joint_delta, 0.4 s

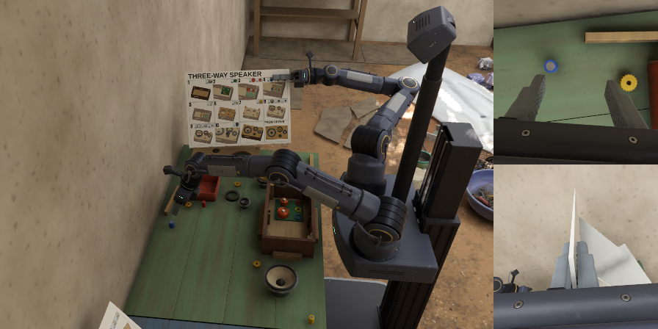R joints 124 62 115 114 -15 15 -28, 425 -469 367, 98 17 0, 15 -85 -50, 3. L joints -18 75 -9 36 -14 53 9, 738 20 84, 36 -8 -93, -20 -98 0, 66. Torso joints 530. Base. Camera 386 1191 1209, 7 -79 -61, -100 -10 1

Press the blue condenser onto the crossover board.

R497509500502499497497497 L540545516389508547443500 B500500500
